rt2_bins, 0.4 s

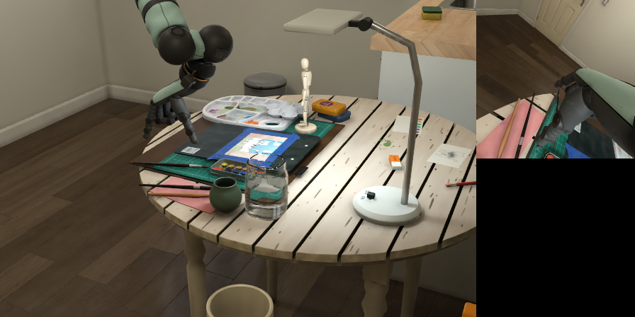R 388 -281 122, 3 -3 -100, -100 -5 -3, 72, tips 15 -12 123, 26 105 125, 5 44 75, -11 40 66, -27 37 60. Camera 1081 -1227 612, -44 79 -43, 88 48 -2

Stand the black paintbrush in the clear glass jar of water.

0 137 124 119 129 109 107 111 128 138 129 127 118 129 128 128 128 128 128 128 128 128 128
